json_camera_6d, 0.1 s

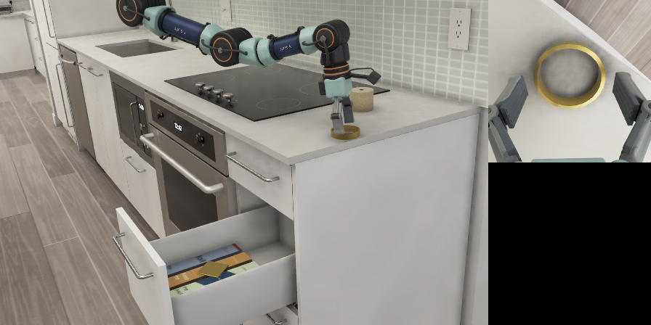R 258 -92 1331, 19 94 30, -42 35 -84, 88. Base. Camera 1347, -7 -93 -36
{"arm": {"position": [0.258, -0.092, 1.331], "rotation": [0.886, -0.036, -0.463, -0.423, 0.351, -0.836], "gripper": 0.088}, "base": [0.000, 0.000, 0.000]}

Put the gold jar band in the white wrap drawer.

{"arm": {"position": [0.260, -0.084, 1.333], "rotation": [0.885, -0.039, -0.464, -0.423, 0.351, -0.836], "gripper": 0.088}, "base": [0.000, 0.000, 0.000]}
